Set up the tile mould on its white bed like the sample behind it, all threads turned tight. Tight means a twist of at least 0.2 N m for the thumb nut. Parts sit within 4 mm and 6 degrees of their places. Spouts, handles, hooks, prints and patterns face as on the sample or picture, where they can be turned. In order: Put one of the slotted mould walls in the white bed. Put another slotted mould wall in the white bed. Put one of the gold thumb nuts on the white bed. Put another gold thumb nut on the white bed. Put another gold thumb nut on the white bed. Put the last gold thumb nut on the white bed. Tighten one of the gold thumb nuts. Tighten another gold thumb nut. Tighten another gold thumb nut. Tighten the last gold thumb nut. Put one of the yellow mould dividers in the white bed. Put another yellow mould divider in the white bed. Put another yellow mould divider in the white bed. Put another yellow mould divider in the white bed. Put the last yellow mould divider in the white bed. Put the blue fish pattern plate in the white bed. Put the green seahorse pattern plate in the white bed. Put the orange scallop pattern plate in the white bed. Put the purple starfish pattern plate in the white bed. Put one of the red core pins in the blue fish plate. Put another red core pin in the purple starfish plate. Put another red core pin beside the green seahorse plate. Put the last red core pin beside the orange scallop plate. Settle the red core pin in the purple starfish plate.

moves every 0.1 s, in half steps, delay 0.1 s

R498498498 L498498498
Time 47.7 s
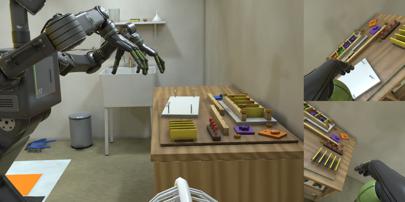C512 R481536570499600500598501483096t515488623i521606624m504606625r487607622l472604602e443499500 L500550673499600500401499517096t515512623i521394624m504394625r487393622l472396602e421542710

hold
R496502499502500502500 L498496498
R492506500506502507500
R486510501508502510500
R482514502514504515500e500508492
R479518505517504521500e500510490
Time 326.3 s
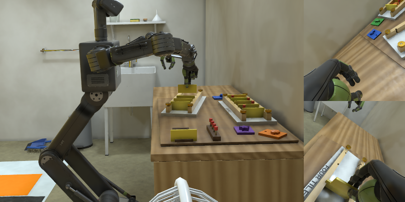C512 R549574717499600505525496597002t515538624i524554626m506555625r490542556l478541551e514515623 L527562820499600501401499510016t515469624i524438625m506438625r490460566l479461559e436545838

R508512582502504498500e518502580
R506520554
R501522524
R499514506
hold
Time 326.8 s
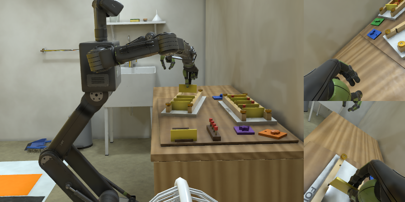C512 R551579736499600505528495596002t515538624i523554626m507555625r490543556l478541551e519517640 L527562820499600501401499510016t515469624i524438625m506438625r490460566l479461559e436546838

hold
hold
hold
hold
R497496497
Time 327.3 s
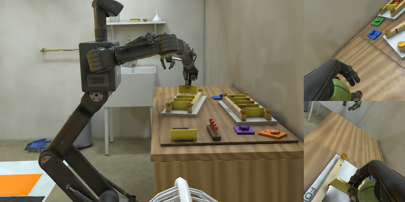C512 R551579736500600506528495596002t515538624i523554626m507555625r490543556l478541551e519517640 L527562820499600501401499510016t515469624i524438625m506438625r490460566l479461559e436545838

R497496495
hold
hold
hold
R498506498500502500500
R498514498500504498500
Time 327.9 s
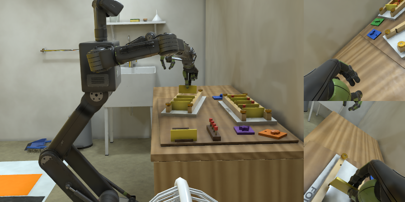C512 R551579735500600506528495596002t515538624i523554626m507555625r490543556l478541551e519517640 L527562820499600501401499510016t515469624i524438625m506438625r490460566l479461559e436546838

R498514498
R500508498
R500506498
R498506498
hold
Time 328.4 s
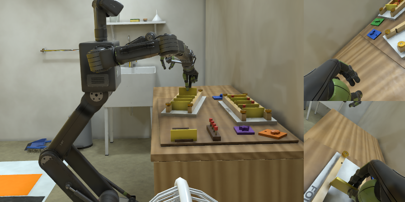C512 R551583735500600506529495595002t515538624i523554626m507555625r490543556l478541551e519518640 L527562820499600501401499510016t515469624i524438625m506438625r490460566l479461559e436546838

hold
hold
R498514498
R498530498
R498532498
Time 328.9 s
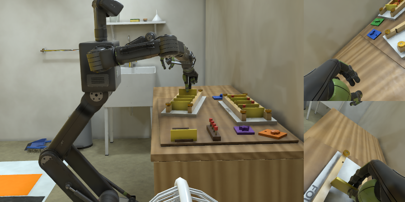C512 R551586736500600505529495596002t515538624i523554626m507555625r490543556l478541551e519519641 L527562820499600501401499510016t515469624i524438625m506438625r490460566l479461559e436545838

R498522498t501508497i499495498m499496498
R497510497t500503499i500498499m500499499
Rt500499500i500501500m500501500
Rt500497500i500503500m500503500
Rt500495500i500505500m500505500
